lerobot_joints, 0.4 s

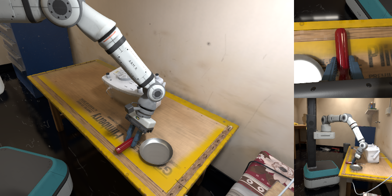R joints 69 81 61 -15 63 -31, 216 -554 18, -35 29 -89, 50 86 8, 26. Torso joints 368. Base. Camera -262 -711 528, 83 18 -52, 23 -97 4
{"j1.pos": 69.3, "j2.pos": 80.8, "j3.pos": 60.8, "j4.pos": -14.5, "j5.pos": 62.7, "j6.pos": -31.0, "grip.pos": 23, "t1.pos": 368.2, "forward.pos": 0.0, "left.pos": 0.0, "turn_left.pos": 0.0}

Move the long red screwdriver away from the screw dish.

{"j1.pos": 68.9, "j2.pos": 79.2, "j3.pos": 59.9, "j4.pos": -19.5, "j5.pos": 62.6, "j6.pos": -38.2, "grip.pos": 0, "t1.pos": 368.2, "forward.pos": -0.1, "left.pos": 0.0, "turn_left.pos": 0.0}
